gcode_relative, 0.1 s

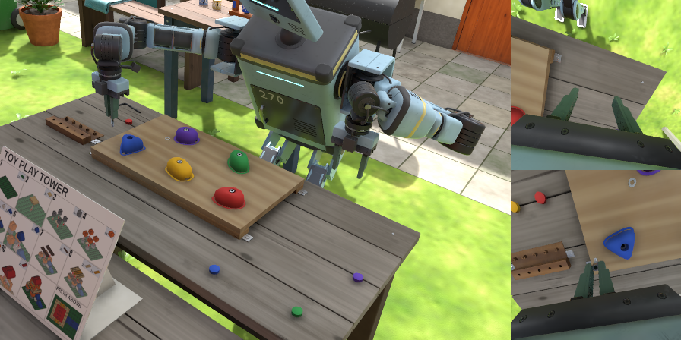R 528 -377 937, 0 -1 -100, 8 100 -1, 11. L 380 336 955, 0 0 -100, 0 100 0, 62. Base. Camera 1549 665 1684, -75 -39 -54, -51 85 9

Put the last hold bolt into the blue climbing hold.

T1 G91 G1 X-0.7 Y15.3 Z0.4 A0.0 B0.0 C0.0 S7.6
